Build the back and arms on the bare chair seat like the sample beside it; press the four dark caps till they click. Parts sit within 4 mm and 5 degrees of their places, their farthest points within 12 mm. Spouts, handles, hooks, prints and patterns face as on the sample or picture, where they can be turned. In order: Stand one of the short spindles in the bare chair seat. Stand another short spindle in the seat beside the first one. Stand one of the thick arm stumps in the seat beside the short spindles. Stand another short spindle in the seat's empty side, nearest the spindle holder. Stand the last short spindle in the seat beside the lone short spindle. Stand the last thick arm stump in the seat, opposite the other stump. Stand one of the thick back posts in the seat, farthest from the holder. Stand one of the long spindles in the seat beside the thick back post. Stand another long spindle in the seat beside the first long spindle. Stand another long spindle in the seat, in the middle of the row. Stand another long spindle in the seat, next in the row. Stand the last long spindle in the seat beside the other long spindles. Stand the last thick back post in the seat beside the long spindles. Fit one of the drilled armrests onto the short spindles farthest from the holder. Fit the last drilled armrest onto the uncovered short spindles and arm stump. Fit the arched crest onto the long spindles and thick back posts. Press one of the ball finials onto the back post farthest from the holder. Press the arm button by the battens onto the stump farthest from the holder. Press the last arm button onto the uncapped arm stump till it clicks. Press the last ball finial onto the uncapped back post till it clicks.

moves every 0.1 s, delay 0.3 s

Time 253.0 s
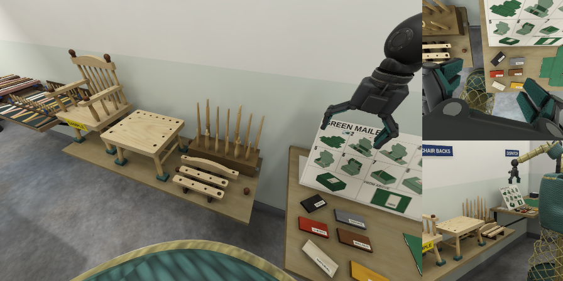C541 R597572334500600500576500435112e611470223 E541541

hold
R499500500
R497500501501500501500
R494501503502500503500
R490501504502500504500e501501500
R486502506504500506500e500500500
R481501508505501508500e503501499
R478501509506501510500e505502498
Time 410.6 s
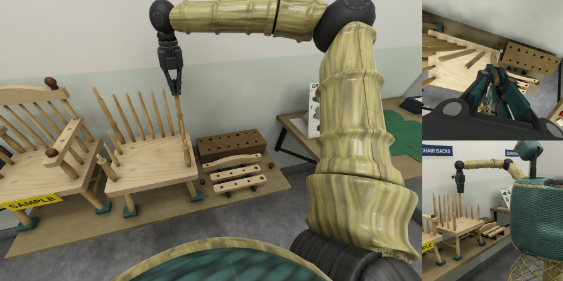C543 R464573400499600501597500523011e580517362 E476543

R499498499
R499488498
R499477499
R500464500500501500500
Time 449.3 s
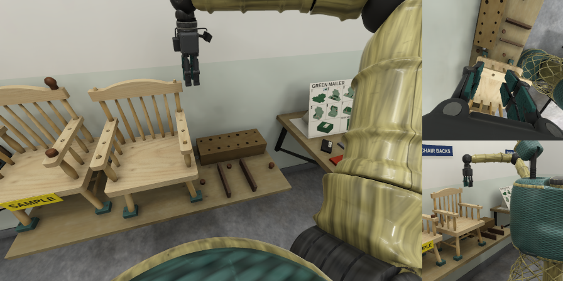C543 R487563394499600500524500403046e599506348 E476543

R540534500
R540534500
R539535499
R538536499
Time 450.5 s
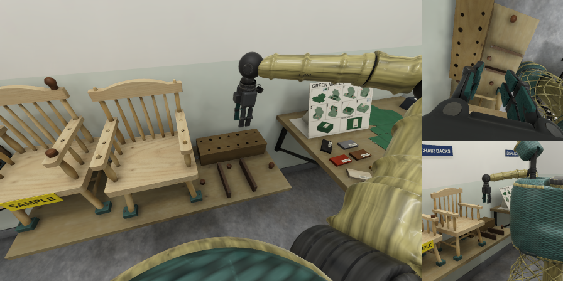C543 R540610394499600500524500403046e644543334 E476543

R537537500
R537537500
R537537499
R536537499
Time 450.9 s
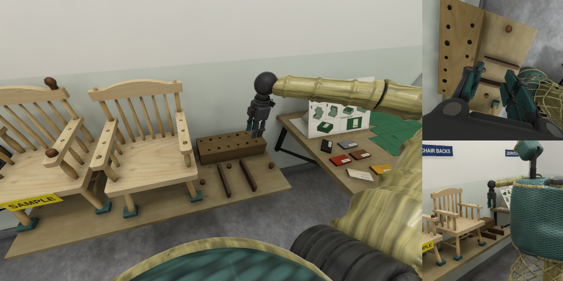C543 R557627394499600500524500403046e655559325 E476543

R536537499501500499500
R535538499
R534540499
R531541500
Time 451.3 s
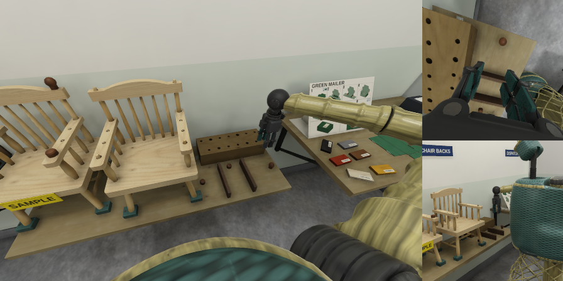C543 R573644394500600500524500403046e663575314 E476543

R525541500
R518539499
R510530500
R503521500
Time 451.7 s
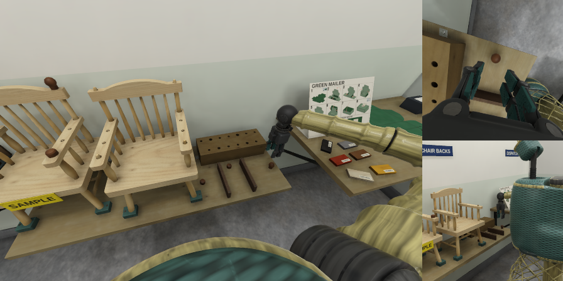C543 R587662394500600500524500403046e667585306 E476543

R499511500
R499506499
hold
hold
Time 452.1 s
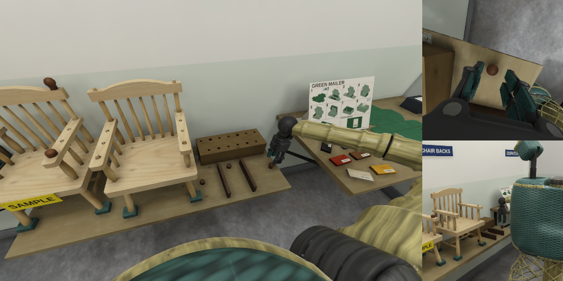C543 R589673394500600500524500403046e666585306 E476543

hold
hold
R500509500
R500519500
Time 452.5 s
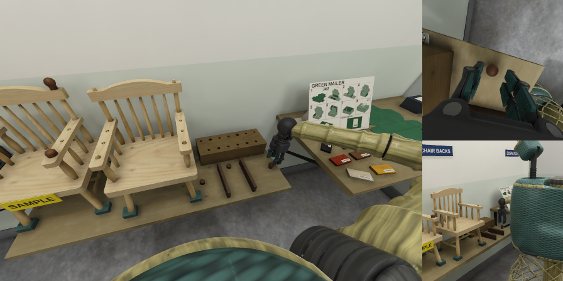C543 R590674394500600500524500403046e666584307 E476543

R500521501
R499519500500499500500
R499515499
R499511499500500500500
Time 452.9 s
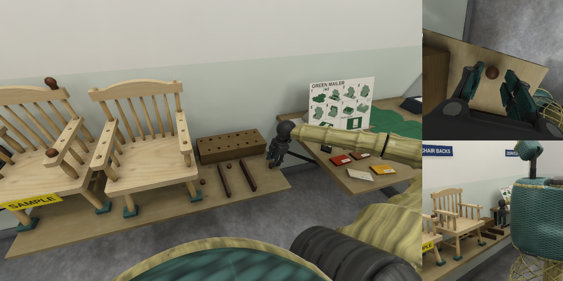C543 R590680395500600500524500403046e665582310 E476543

R499506499
hold
hold
R500499500500500500460
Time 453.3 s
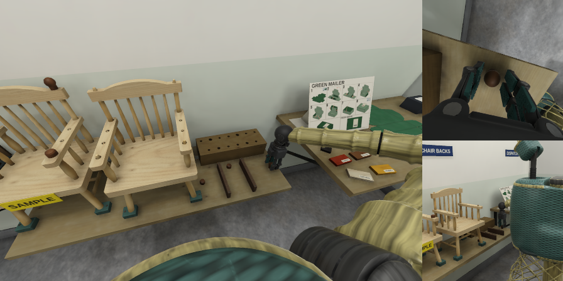C543 R589686394500600500524500403046e664579313 E476543

R500500500500500500460
R500500500500500500460
R500499500500500500470
R499498500
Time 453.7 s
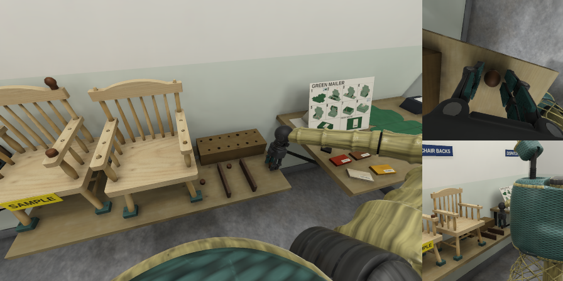C543 R590686395500600500524500403030e664579313 E476543

R499489500
R498477499
R491464498
R482457498
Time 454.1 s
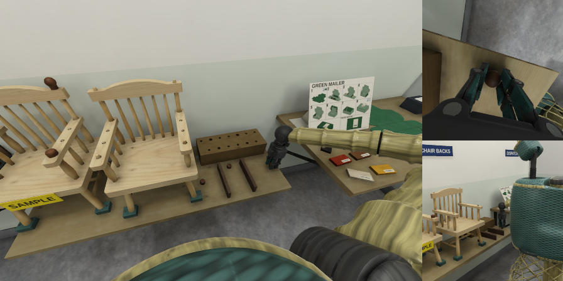C543 R590684395500600500524500403029e664580312 E476543

R472456497
R465458496
R461460495
R459462495
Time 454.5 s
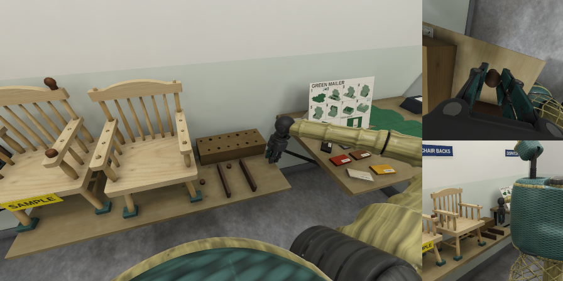C543 R582667394500600500524500403029e665581310 E476543

R458464495
R458465496
R458466496
R459467496
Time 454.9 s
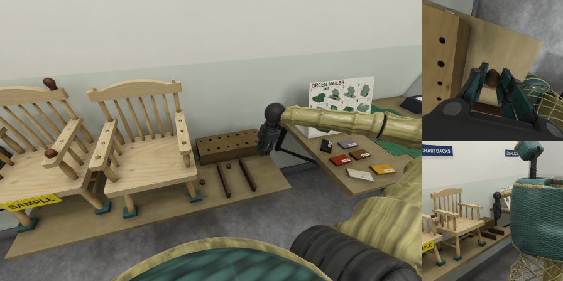C543 R565650391500600500524500403029e658568320 E476543

R460468496
R458467496e475471522
R457467495e473470521
R457467496e471468520
